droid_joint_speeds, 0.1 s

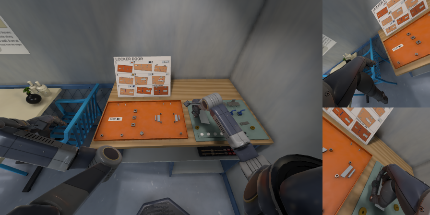R joints 56 41 -63 87 25 -71 21, 566 -315 81, 0 0 -100, 99 -16 0, 13, tips 18 27 107, 18 64 109, 6 45 63, -10 42 57, -22 42 51. L joints -12 50 55 113 -17 -114 -53, 449 350 222, 0 0 -100, -100 0 0, 96, tips 15 12 123, 21 -106 124, 4 -106 125, -13 -107 122, -28 -104 102. Torso joints 605. Base. Camera 112 -16 666, 67 -13 -73, -19 -98 0

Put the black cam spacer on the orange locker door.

[-0.62, -0.12, -0.22, 0.31, -0.53, -0.36, 0.88, 1.00, 0.000, 0.000, 0.000, 0.000, 0.000, 0.000, 0.000, 0.000, 0.000, 0.000, 0.000, 0.000, 0.000, 0.000, 0.000, 0.00, 0.01, -0.01, 0.00, -0.01, -0.01, 0.00, 0.00, 0.000, 0.000, 0.000, 0.000, 0.000, 0.000, 0.000, 0.000, 0.000, 0.000, 0.000, 0.000, 0.000, 0.000, 0.000, -0.004, 0.000, 0.000, 0.00]
